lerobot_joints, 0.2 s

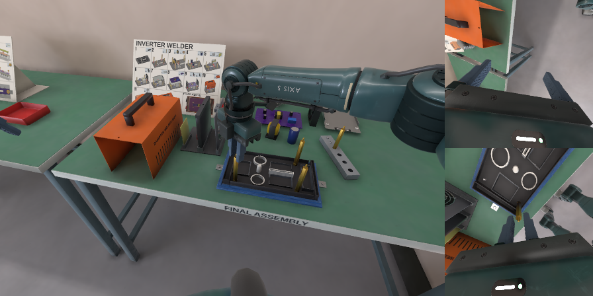R joints 97 5 -103 66 -79 82 108, 525 12 924, 0 0 -100, -75 -67 0, 20. L joints 126 106 -91 134 -85 99 -72, 308 407 1067, 43 -1 -90, -89 17 -42, 110. Torso joints 361. Base. Head 6 41. Camera 113 9 1298, 75 8 -65, 10 -99 0
{"right_j1.pos": 97.0, "right_j2.pos": 4.6, "right_j3.pos": -102.6, "right_j4.pos": 66.0, "right_j5.pos": -78.8, "right_j6.pos": 82.2, "right_j7.pos": 108.1, "right_grip.pos": 18, "left_j1.pos": 126.4, "left_j2.pos": 106.3, "left_j3.pos": -91.0, "left_j4.pos": 134.0, "left_j5.pos": -84.8, "left_j6.pos": 98.6, "left_j7.pos": -71.7, "left_grip.pos": 100, "t1.pos": 361.0, "forward.pos": 0.0, "left.pos": 0.0, "turn_left.pos": 0.0, "pan.pos": 5.8, "tilt.pos": 40.6}

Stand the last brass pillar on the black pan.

{"right_j1.pos": 99.5, "right_j2.pos": 4.6, "right_j3.pos": -101.1, "right_j4.pos": 65.6, "right_j5.pos": -77.2, "right_j6.pos": 84.9, "right_j7.pos": 107.7, "right_grip.pos": 18, "left_j1.pos": 126.3, "left_j2.pos": 106.2, "left_j3.pos": -91.0, "left_j4.pos": 134.0, "left_j5.pos": -84.8, "left_j6.pos": 98.6, "left_j7.pos": -71.7, "left_grip.pos": 100, "t1.pos": 360.9, "forward.pos": 0.0, "left.pos": 0.0, "turn_left.pos": 0.0, "pan.pos": 5.8, "tilt.pos": 40.6}
